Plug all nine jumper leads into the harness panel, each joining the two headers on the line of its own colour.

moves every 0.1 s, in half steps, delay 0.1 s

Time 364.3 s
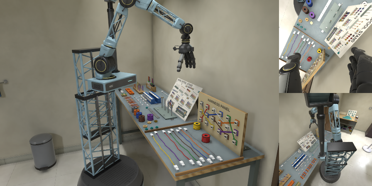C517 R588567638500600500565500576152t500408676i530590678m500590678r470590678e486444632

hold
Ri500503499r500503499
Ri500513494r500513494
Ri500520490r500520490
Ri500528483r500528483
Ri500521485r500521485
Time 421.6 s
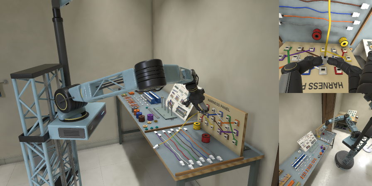C517 R605635564538591519465495593011t500480657i530626656m500514660r470626655e517545456

R541598508499498503500e531564527
R535592508500498500500e526556524
R527584505e523556521
R518562504e516544515
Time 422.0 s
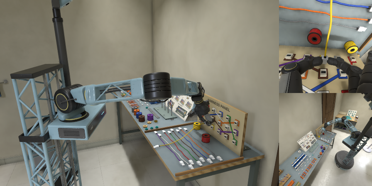C517 R611652566536591519463495593011t500480657i530626656m500514660r470626655e522556461

R513542500
R504520500
R502508499
R502502499500500500500
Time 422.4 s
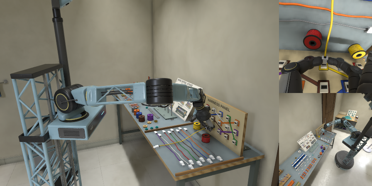C517 R614660567537591519463495593011t500480657i530626656m500514660r470626655e524562463

hold
hold
hold
R503498501498500501500
R507498502498502501500
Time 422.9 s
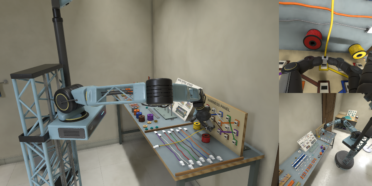C517 R614660567536591519463495593011t500480657i530626656m500514660r470626655e524562464

R510500505
R511502502
R510504503
R510504503
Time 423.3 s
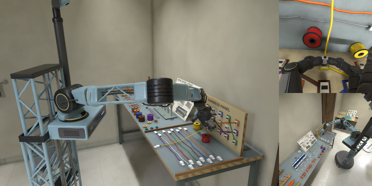C517 R616660567536591518464496593011t500480657i530626656m500514660r470626655e525563466

R508502504
R510502503
R514502503500498500500
R517502505
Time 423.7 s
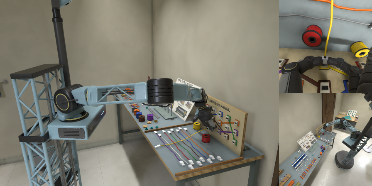C517 R618661568536591518464496593011t500480657i530626656m500514660r470626655e526563467

R519502506
R519504506e506514511
Re505512509
hold
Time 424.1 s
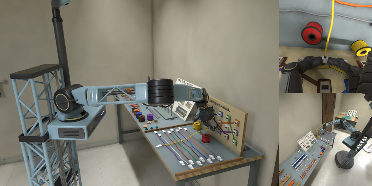C517 R619661568536591519463496593011t500480657i530626656m500515660r470626655e526565468

R511502502
hold
Rt500509496m500484492r500498502
R508502499t500503499m500494498r500500501
R506500498t500499500m500499500
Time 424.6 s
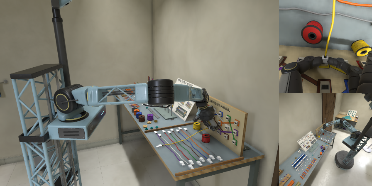C517 R620661568536591519462496592012t500480657i530626656m500515660r470626655e526565468

R503500497m500499500r500501499
R499502496t500499500m500500499r500498502
R487506494t500499500m500500499r500497503
R478510491499506503500t500497500m500502499
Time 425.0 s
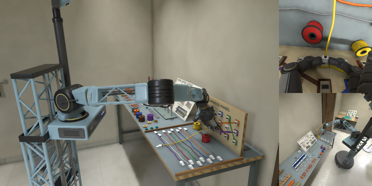C517 R619661568536591519462496592015t500479657i530626656m500517661r470626656e526564467

R471508491500506500500t500495500m500502499r500502498e495496487
R472504493500506500500t500496500m500502499e495498487
R482504496t500499500m500503500e497500492
Rt500501500i500499501r500501499e500500500
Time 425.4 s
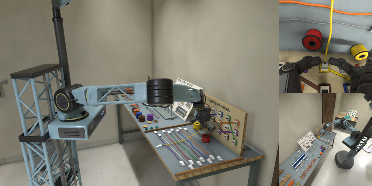C517 R614662566537591517466496594021t500475657i530626656m500519660r470625657e525563465

Rt500502501
hold
Rt500502501m500498500r500499500
Rt500505500m500495500
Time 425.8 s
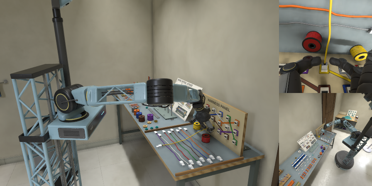C517 R614662566537591517466496594022t500476657i530625656m500521660r470625657e525563465

R497500499t500505500r500501499
Rm500495500
R500498500t500503500m500495500
Rt500503500m500495500
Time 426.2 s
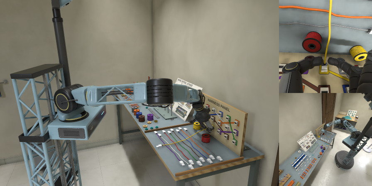C517 R613662566537591517466496594011t500481658i530625657m500515660r470622659e525563465

R503500501t500503500m500495500
R504500500t500504500m500495500
R507500502t500504500m500495500
R510500503t500504500m500495500
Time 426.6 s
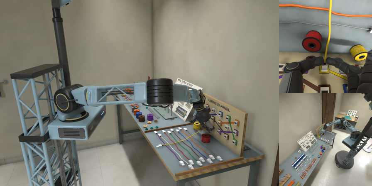C517 R614662566537591517466496594003t500484658i530625657m500510660r470622659e525563465

R514500503t500505500m500495500
R517498506t500505497i500499501m500492495r500502498
R520498508t500515490i500496504m500476483r500499501
R522498509t500523483i500492507m500464470r500495504
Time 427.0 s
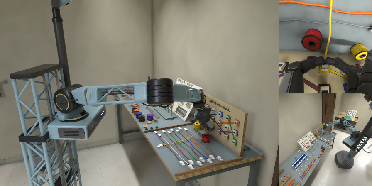C517 R615662567536592517466496594001t500486658i530625657m500510660r470622659e525563466

R526496507t500525482i500491507m500462467r500492506
R527494509i500492507m500462469r500491507
R529494509t500523484i500492506r500492506
Ri500492505
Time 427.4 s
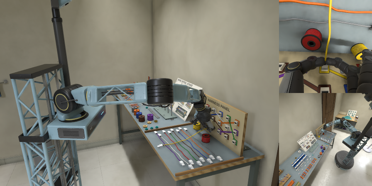C517 R616663567537591517467496594000t500488655i530614666m500509658r470614666e525564467

Rt500523485i500492505r500493505
Ri500493504r500495503
R529492510i500492505
R527492509t500522485m500463471r500499501
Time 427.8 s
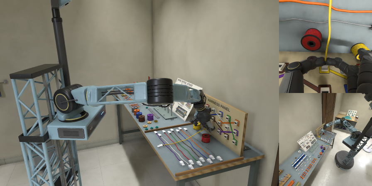C517 R616663567537591517467496594000t500487655i530604672m500509658r470606671e526563467

R517496506t500515491i500502499m500473481r500505497
R507498502t500500498i500513491m500494495r500511492e499504498
R502496499t500489502i500518488m500511501e499504496
R499494498t500488503i500515489m500515502r500513489e499500498
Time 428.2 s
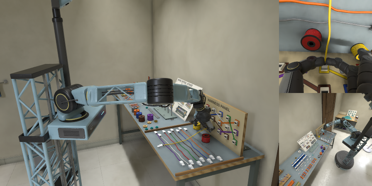C517 R615663567538591517466496594003t500485655i530613667m500511657r470615665e525563466

R492478496t500488503i500512490m500516503e496486495
R482464492499502503500t500493502i500506495m500507502r500507494e491476488
R466454472500516500500t500498500i500503497m500501500e480454473
R449454449500532500500i500505496e469446458
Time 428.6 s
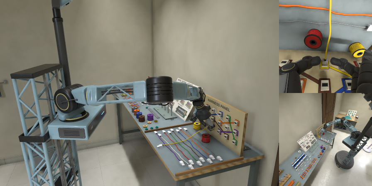C517 R613657566537591516468496595027t500474658i530621661m500524660r470624657e524561464

R435470428500546500500t500501500i500505496e465460447
R431490417501556502500i500505496m500499500e466470449
R428502409501562502500e466468453
R424500404500566500500e465464457
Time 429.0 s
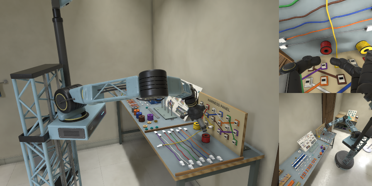C517 R600652550541591503503495600025t500475658i530625657m500523660r470625657e517552454

R421500401500568500500i500501499e466468461
R421504401499568503500e467470463
R421512401499568503500e471480468
R421520401498568501500e472488465
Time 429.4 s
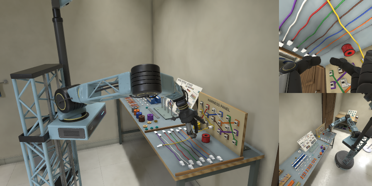C517 R581653526538591482554494584024t500475658i530623658m500523660r470625657e508544443

R423532403498566501500e477502468
R425540406499564503500e479512467
R429546411499560503500e482518468
R437546421499554503500e485524471
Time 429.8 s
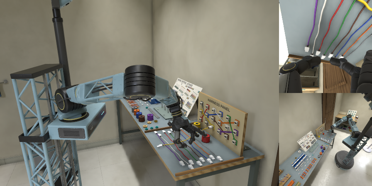C517 R567659509528591469583493555024t500475658i530623658m500523660r470625657e504545437

R452536441498542501500e490522480
R468524459498528501500
R482512479499514503500
R493506492499506503500
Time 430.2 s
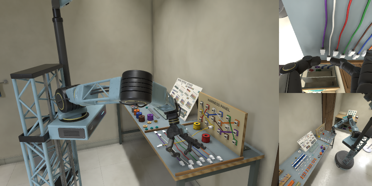C517 R557666497519590462595494531024t500475658i530623658m500523660r470625657e500548431

R500502500
hold
hold
R497512499500498500500
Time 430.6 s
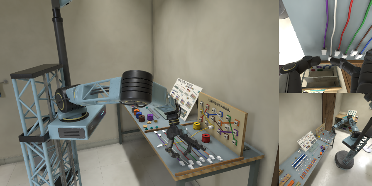C517 R557666497518590461595494530024t500475658i530623658m500523660r470625657e501548432

R495526498500496500500
R494540496500496500500e504528494
R495544493e507534495
R497540492500498500500e505528496
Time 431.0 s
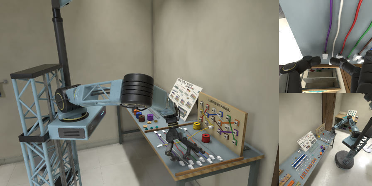C517 R557672496518590461595494532024t500475658i530623658m500523660r470625657e501551431

R500528496e504518499
R500514500i500502498
hold
R503510501i500501499
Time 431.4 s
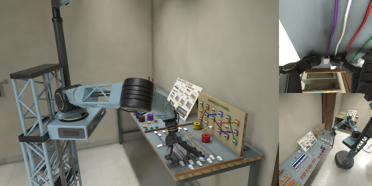C517 R556676495520590462594493532024t500475657i530625657m500523660r470625657e501555430

hold
Rt500500501i500500499m500499500
Rt500503501m500496500
R505510502t500504501i500499500m500495500
Rm500495500
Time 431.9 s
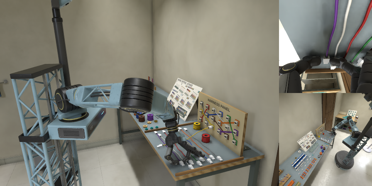C517 R556676495520591462594493532022t500476657i530624657m500521660r470625657e501555430

Rt500503501i500501499m500495500
Rt500503501m500495500
Rt500505498i500501500m500489494r500498502
Rt500516492i500497502m500474483r500493506
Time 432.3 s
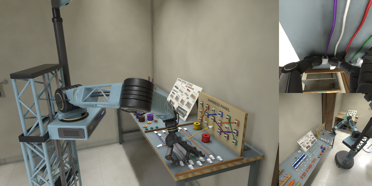C517 R557676495521591463594492532014t500479657i530623658m500516660r470625657e501555430

Rt500524485i500493506m500463470r500493506
R503508501t500524485r500492506
R501504502t500525484m500463471r500492506
R500494500i500491507r500492506
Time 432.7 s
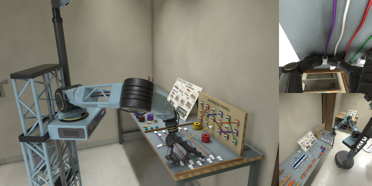C517 R557676495521591463594492532011t500480657i530623658m500515659r470618663e501555430

R500480500t500525484i500490508m500462470r500492505
R500466500t500525483r500492505e497476503
R502456499i500492506m500462470r500492505e495476504
R502460499t500522486i500492505m500465475r500492505
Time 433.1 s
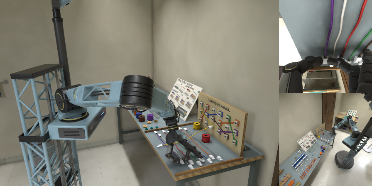C517 R557671495519591462594493533011t500481657i530614666m500515660r470607670e500551430

R500466500t500519488i500492505m500469479r500492505
R500480500t500516491i500492505m500474484r500491504
R499492498t500513493i500492505m500478487r500494503
Ri500492505m500479488r500498501
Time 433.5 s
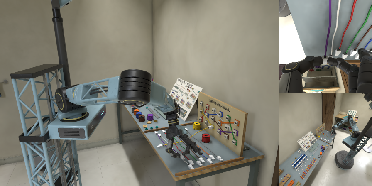C517 R557665495519590462594494533011t500481658i530605672m500515660r470596676e499547431

Ri500495503r500499500
Ri500499500r500500499
hold
Ri500501499r500499500
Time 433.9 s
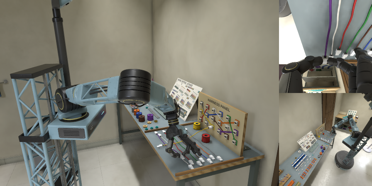C517 R557665495519590462594494533011t500481658i530599675m500515660r470594676e499547431

Ri500498501
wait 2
Ri500514492r500513493
Ri500524485r500524486
Ri500522485r500524485
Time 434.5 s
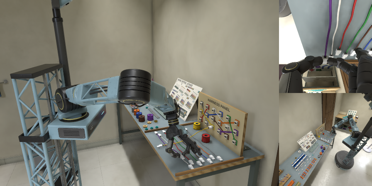C517 R557665495519590462594494533011t500481658i530610669m500515660r470605671e499547431

Ri500516487r500519487
Rr500512490
Ri500504496
hold
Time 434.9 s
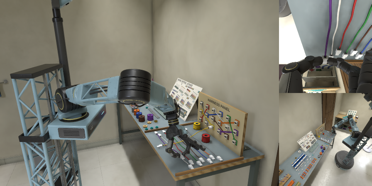C517 R557665495519590462594494533011t500481658i530623659m500515660r470623659e499547431

hold
hold
R506494483
R512486464e479490482
R521474435497500499500e464482473
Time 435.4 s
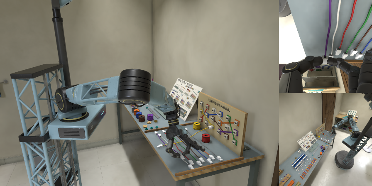C517 R558665493519590461594494533011t500481658i530623659m500515660r470621660e497546429

R526464416496500500500e454472468
R531448405496500500500e444460465
R531432405497500499500e439452469
R527414417e438444476
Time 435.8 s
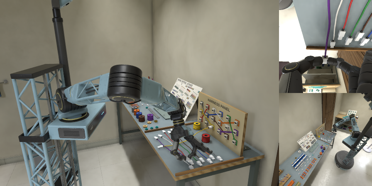C517 R563655475519589459594495533011t500481658i530623659m500515660r470621660e486538422

R519398437497500499500e441438485
R511384472e451432499
R500380504499498498500e459430511
R491380529500496500500e465430520
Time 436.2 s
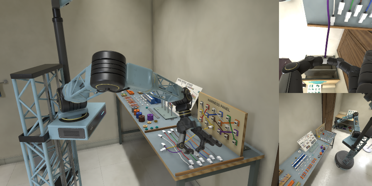C517 R567633465520589459594494533011t500481658i530623659m500515660r470621660e475524421

R486384542498494501500e471434526
R482390556498492501500e476438528
R479396565500488500500e477442530
R475406577500482500500e481448530
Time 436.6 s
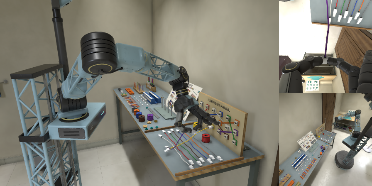C517 R564612473522589459593494537011t500481658i530623659m500515660r470621660e470514425

R472414585501478502500e485456529
R470422592501470502500e485464523
R469428588500460500500e481474511
R468436569500446500500e467494485
